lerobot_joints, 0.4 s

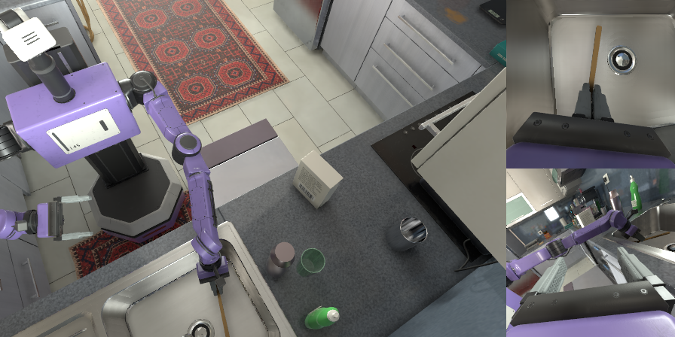R joints 135 77 46 134 19 -19 102, 445 -82 401, 35 93 -7, 89 -36 -27, 94. L joints 82 11 105 32 53 69 -14, 789 158 186, 51 -14 -85, -26 -96 0, 8. Torso joints 578. Camera 936 145 1318, -38 27 -89, 50 86 5
{"right_j1.pos": 135.4, "right_j2.pos": 76.6, "right_j3.pos": 45.6, "right_j4.pos": 133.6, "right_j5.pos": 19.2, "right_j6.pos": -19.1, "right_j7.pos": 101.7, "right_grip.pos": 100, "left_j1.pos": 82.0, "left_j2.pos": 10.8, "left_j3.pos": 105.3, "left_j4.pos": 31.6, "left_j5.pos": 52.6, "left_j6.pos": 68.8, "left_j7.pos": -13.7, "left_grip.pos": 8, "t1.pos": 578.0}

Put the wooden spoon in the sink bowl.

{"right_j1.pos": 135.4, "right_j2.pos": 76.6, "right_j3.pos": 45.6, "right_j4.pos": 133.6, "right_j5.pos": 19.2, "right_j6.pos": -19.2, "right_j7.pos": 101.7, "right_grip.pos": 100, "left_j1.pos": 79.1, "left_j2.pos": 9.1, "left_j3.pos": 105.5, "left_j4.pos": 28.5, "left_j5.pos": 53.3, "left_j6.pos": 64.4, "left_j7.pos": -13.7, "left_grip.pos": 0, "t1.pos": 578.1}
